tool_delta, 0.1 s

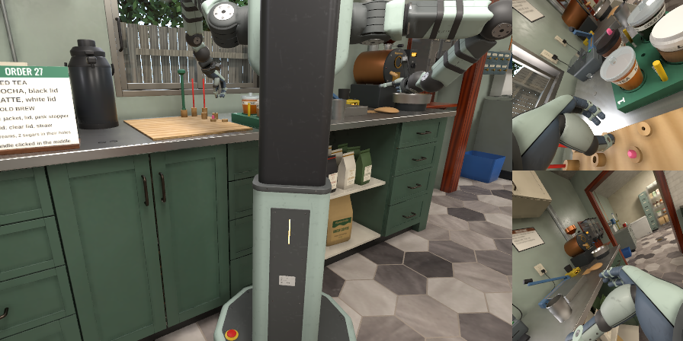R 539 38 1261, -53 18 83, 84 0 54, 81, tips 13 -16 101, 18 94 102, 3 95 103, -11 95 99. L -169 91 1424, 0 100 1, -51 1 -86, 26, tips 13 -20 104, 20 -59 105, 5 -59 105, -8 -34 55. Base. Camera 1131, 0 30 95, 100 -1 0

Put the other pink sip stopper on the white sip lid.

R500500501500500500499t500500500i500501499m500500500r500500500 L481518535500500501500t500500500i500500500m500500500r500500500 B500500500
